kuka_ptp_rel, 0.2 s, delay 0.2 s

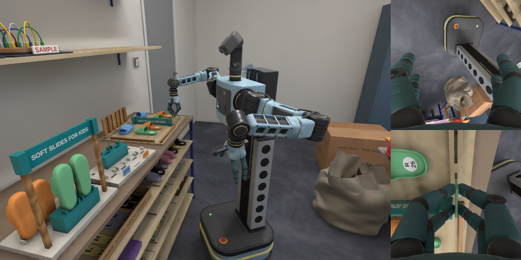R joints 71 114 -77 123 -87 81 37, 295 -479 88, 1 -1 -100, -88 47 -1, 0, tips 19 -6 130, 19 8 130, -19 7 131, -19 -7 131. L joints 101 118 -93 123 -68 104 -78, 242 413 138, -13 -37 -92, 6 -93 36, 112, tips 19 66 131, 19 -66 131, -19 -66 131, -19 66 131. Torso joints 658. Base. Camera 590 1121 594, -25 -90 -37, -96 28 -2

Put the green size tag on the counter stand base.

R: PTP_REL {A1 0.73, A2 -0.18, A3 1.65, A4 -0.49, A5 0.93, A6 2.18, A7 -0.14}
